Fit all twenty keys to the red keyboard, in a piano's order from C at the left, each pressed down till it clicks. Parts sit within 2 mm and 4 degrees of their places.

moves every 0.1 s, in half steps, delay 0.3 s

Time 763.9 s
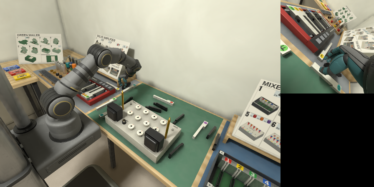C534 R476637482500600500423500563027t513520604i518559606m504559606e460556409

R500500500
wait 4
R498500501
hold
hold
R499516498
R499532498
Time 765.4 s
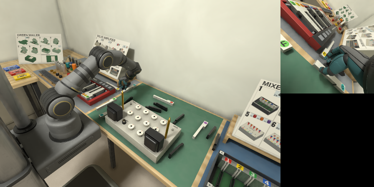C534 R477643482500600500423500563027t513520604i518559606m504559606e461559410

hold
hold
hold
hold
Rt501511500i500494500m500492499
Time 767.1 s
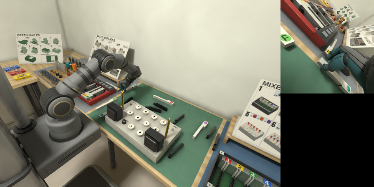C534 R477648482500600500422499563014t513527606i518554607m502553607e463562411

R497422500500508500500
R493372497500518500500
R485330493500542500500
R475314489500568500500
R465340486500596500500
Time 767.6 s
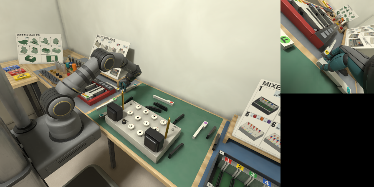C534 R477646482500600500422500563014t513526606i518553607m502552607e462560410

R457382484500614500500
R454432484501624502500
R457468484500624500500
R461486486501614502500
R465494488503602500500
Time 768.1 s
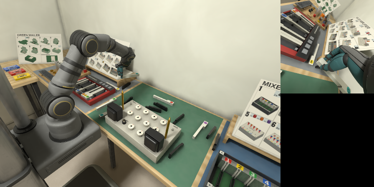C534 R472615480500600500457500590014t513526606i518553607m502552607e447538397

R467496492503592500500
R468496493503586500500
R468496493503586500500
R471496494502586499500e455500505
R470496492502594499500e456504517
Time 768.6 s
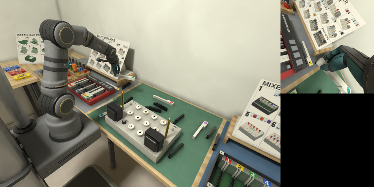C534 R464611477500600499529501596014t513526606i518553607m502552607e430530388

R466496490502608496500
R460496489502622496500
R456496487502632496500
R453498487500636497500
R452498485500636497500
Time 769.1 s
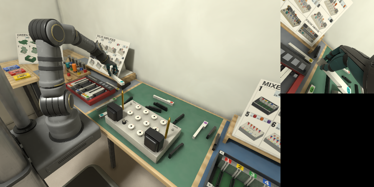C534 R458611476499600499577501564014t513526606i518553607m502552607e421530389

R452510485499630498500
R456530487500616500500
R463566490498594501500
R475606493498566501500
R487624495498540501500
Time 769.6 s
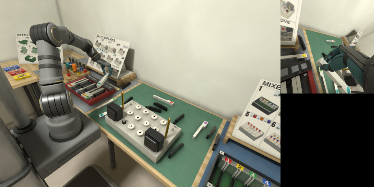C534 R449610473501600500598499482014t513526606i518553607m502552607e412536402

R495610496
R500576497
R500542497
hold
hold
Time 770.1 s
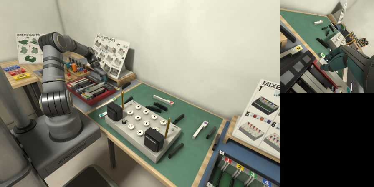C534 R444628472501600499580499441014t513526606i518553607m502552607e408548416

R502500499
hold
hold
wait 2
R502500499500502500500
hold
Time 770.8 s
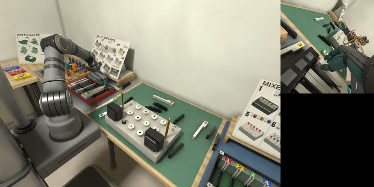C534 R444633472501600499580499440014t513526606i518553607m502552607e408550417

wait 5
R504498499
hold
hold
hold
hold
R502508499501496502500
R502518496501492502500
R502526496
R502528496501494502500
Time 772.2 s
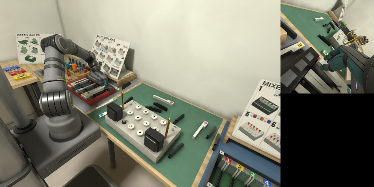C534 R444633472501600499579499439014t513526606i518553607m502552607e408550418

R502528499
R502524499
R502518499
R502512499
hold
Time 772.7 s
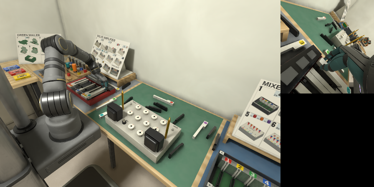C534 R444637472500600500582500442014t513526606i518553607m502552607e408551418

hold
hold
hold
hold
Rt499503499i500496499m501499499
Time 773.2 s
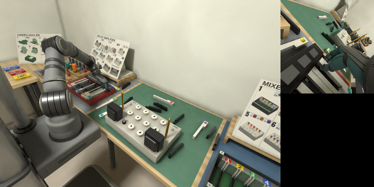C534 R444640472500600500582500442014t513526606i518553607m502552607e408552419

Rt500501500i500499500m500499500
Rt500499500i500501500m500501500
Rt500499500i500502500m500501500
Rt500499500i500503500m500502500
R502498499t500498500i500503500m500503500
R499488496501502502500t500494499i500505499m500507499
